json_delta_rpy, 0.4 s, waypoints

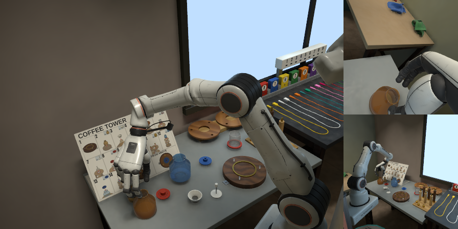R 585 162 135, -2 -2 -100, -34 94 -1, 60, tips 21 26 176, 34 107 178, 9 107 178, -14 57 94, -30 55 85. Base. Camera -84 663 935, 59 -62 -52, -75 -66 -7

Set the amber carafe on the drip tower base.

{"arm": {"position": {"x": -2.3, "y": 2.0, "z": -38.5}, "rotation": {"roll": 0.7, "pitch": -0.8, "yaw": -0.1}, "grip": 0.45, "thumb": {"thumb_x": 0.2, "thumb_y": -0.5, "thumb_z": 0.1}, "index": {"index_x": 0.0, "index_y": -0.6, "index_z": 0.2}, "middle": {"middle_x": 0.0, "middle_y": 0.2, "middle_z": 0.1}, "ring": {"ring_x": -0.8, "ring_y": -0.2, "ring_z": 0.0}, "little": {"little_x": 0.4, "little_y": 0.0, "little_z": 0.0}}, "base": {"forward": -0.1, "left": 0.0, "turn_left": 0.0}}
